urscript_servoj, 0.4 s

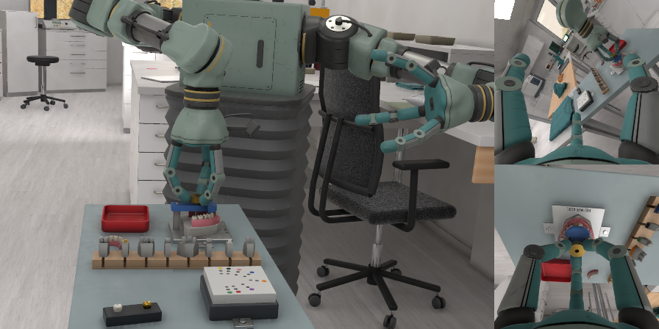R joints 99 2 -108 72 -103 91 -136, 543 38 71, 0 0 -100, 100 -7 0, 20, tips 0 -18 146, 15 10 146, -16 9 146. L joints 54 69 -49 81 -43 77 143, 534 320 242, 31 -95 -8, -88 -25 -40, 142, tips 0 82 147, 71 -41 147, -71 -41 147. Torso joints 395. Base. Camera 1608 321 381, -96 -18 -22, -20 98 6
servoj([1.7297, 0.0382, -1.8846, 1.2598, -1.7960, 1.5846, -2.3743]) # right
rq_move(219) # right
set_thumb([0.000, -0.018, 0.146]) # right
set_index([0.015, 0.010, 0.146]) # right
set_middle([-0.016, 0.009, 0.146]) # right
servoj([0.9498, 1.1966, -0.8508, 1.4163, -0.7482, 1.3442, 2.4918]) # left
rq_move(0) # left
set_thumb([0.000, 0.082, 0.147]) # left
set_index([0.071, -0.041, 0.147]) # left
set_middle([-0.071, -0.041, 0.147]) # left
set_torso([0.395])
set_base([0.000, 0.000, 0.0000])

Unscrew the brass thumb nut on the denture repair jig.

servoj([1.7405, 0.0348, -1.9020, 1.2594, -1.7721, 1.5688, -2.6860]) # right
rq_move(203) # right
set_thumb([0.000, -0.022, 0.146]) # right
set_index([0.019, 0.011, 0.146]) # right
set_middle([-0.019, 0.011, 0.146]) # right
set_base([0.000, 0.000, 0.0001])
